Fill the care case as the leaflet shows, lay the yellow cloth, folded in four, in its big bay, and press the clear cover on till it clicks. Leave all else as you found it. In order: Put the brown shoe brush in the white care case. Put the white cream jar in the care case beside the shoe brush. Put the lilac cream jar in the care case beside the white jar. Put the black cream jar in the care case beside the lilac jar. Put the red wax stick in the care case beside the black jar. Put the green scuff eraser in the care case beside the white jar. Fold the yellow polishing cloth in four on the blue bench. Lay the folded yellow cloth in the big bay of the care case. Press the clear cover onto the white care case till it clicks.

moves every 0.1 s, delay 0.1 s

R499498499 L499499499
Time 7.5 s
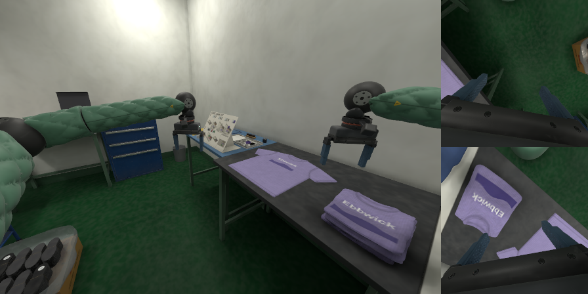C521 R605558359500600500401500515110e682523260 L464565411500600500401500515110e360527339 E508520

L499498499
R499495499e498497506 L499495499e504499504
R499491499e498493506 L500491499e504495504
R499488499e498489505 L500488499e504491504
R499485499e498486505 L499485498e504488504
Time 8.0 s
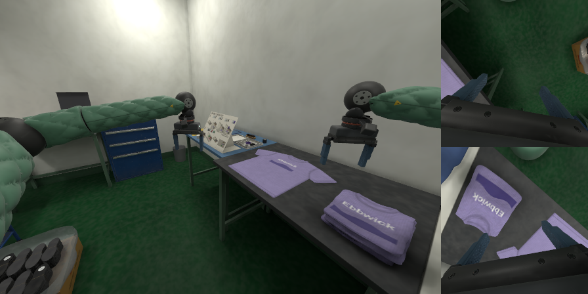C521 R605558358500600500401500515110e682523260 L464565411500600500401500515110e360527339 E508520

R499481499e498483506 L499481499e504485504
R499478499e498481506 L499478499e504482504
R499476499e498479506 L499476499e505481504
R499473499e497478506 L499473499e505480504
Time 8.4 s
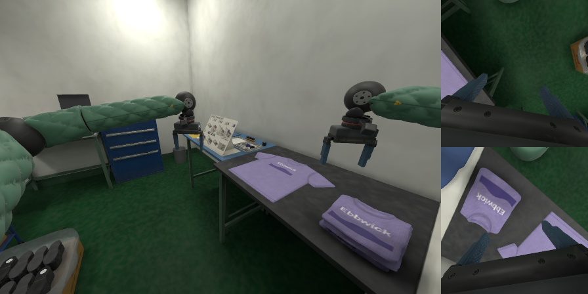C521 R605557358500600500401500515110e682523260 L464564410500600500401500515110e360527339 E508520

R499474499e498479506 L499475499e505481504
R500477498e498480506 L499478499e505482504
R500478499e498480506 L499479499e505482504
R499479499e498481506 L500479499e505482504
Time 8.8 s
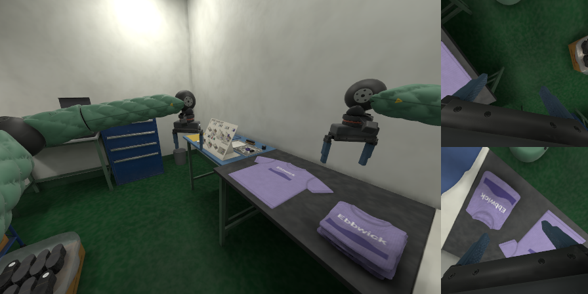C521 R605556358500600500401500515110e682522260 L463563410500600500401500515110e360527339 E508520

R499479499e498481506 L499479499e505483504
R499481499e498482506 L499481499e504484504
R499481499e498482506 L499481499e504484504
R499480499e498481506 L499480499e505483505
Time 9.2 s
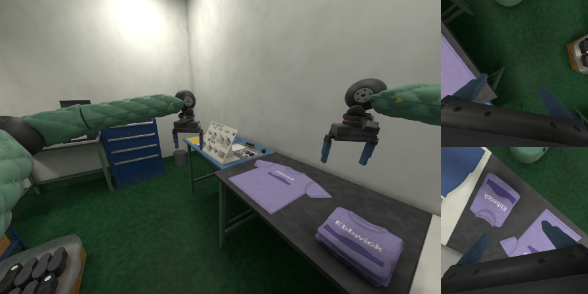C521 R605556358500600500401500515110e682522260 L463563410500600500401500515110e360526339 E508520

R499478499e498481506 L499479499e505483505
R499477499e498480507 L499478499e505482504
R499479498e498480506 L499479498e505482504
R499479499e498480506 L499479498e505482504
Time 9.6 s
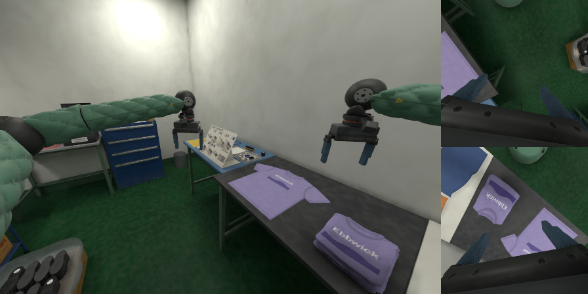C521 R605556358500600500401500515110e682522260 L463563410500600500401500515110e360527339 E508520

R499479499e498480507 L500479499e505483505
R499478499e498479507 L500478499e505482505
R499476499e498478506 L499476499e505480504
R499477499e497479506 L499477499e505480504
